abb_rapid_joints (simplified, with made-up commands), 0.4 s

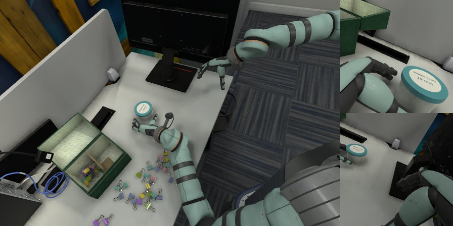R joints 104 17 -82 72 -120 51 -132, 546 201 138, -18 30 -94, 86 51 0, 81, tips 12 -12 103, 18 91 104, 3 91 104. L joints 9 35 6 101 -4 -53 145, 562 482 24, 90 -11 -42, -12 -99 0, 81, tips 13 7 104, 18 -86 105, 3 -86 105. Torso joints 167. Camera 111 457 676, 55 -10 -83, -33 -94 -11
T_ROB_R: MoveAbsJ [104.0,16.7,-81.5,71.6,-120.2,51.4,-132.3], v10, fine, tool0;
T_ROB_R: g_MoveTo 80.6;
T_ROB_R: Set_thumb [12.4,-12.2,102.6];
T_ROB_R: Set_index [17.8,90.7,103.6];
T_ROB_R: Set_middle [3.4,91.3,104.1];
T_ROB_L: MoveAbsJ [8.9,34.6,5.6,101.4,-3.8,-53.3,144.9], v10, fine, tool0;
T_ROB_L: g_MoveTo 80.6;
T_ROB_L: Set_thumb [12.7,7.2,104.3];
T_ROB_L: Set_index [17.8,-85.9,105.3];
T_ROB_L: Set_middle [3.5,-86.4,105.3];
Set_torso [166.5];

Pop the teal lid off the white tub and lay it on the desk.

T_ROB_R: MoveAbsJ [104.1,16.8,-81.5,71.8,-120.3,51.5,-132.2], v10, fine, tool0;
T_ROB_R: Set_thumb [12.5,-12.0,102.8];
T_ROB_R: Set_index [17.7,90.9,103.9];
T_ROB_R: Set_middle [3.3,91.1,103.9];
T_ROB_L: MoveAbsJ [14.4,34.1,3.8,95.2,-5.2,-52.2,145.0], v80, fine, tool0;
T_ROB_L: g_MoveTo 69.8;
T_ROB_L: Set_thumb [12.8,0.1,104.6];
T_ROB_L: Set_index [17.8,-82.9,105.3];
T_ROB_L: Set_middle [3.5,-79.7,105.3];
